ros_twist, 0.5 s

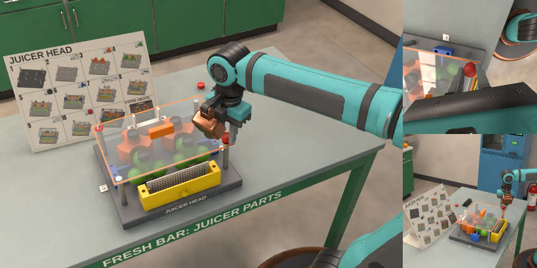R 408 158 158, 0 0 -100, -92 -39 0, 27. Base. Camera -253 559 884, 66 -32 -68, -45 -89 -1

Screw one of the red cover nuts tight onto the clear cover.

twist: {linear: {x: 0.001, y: 0.000, z: -0.001}, angular: {x: 0.00, y: 0.01, z: -2.03}}
gripper: {position: 0.019}
cmd_vel: {linear: {x: 0.000, y: 0.000}, angular: {z: 0.000}}
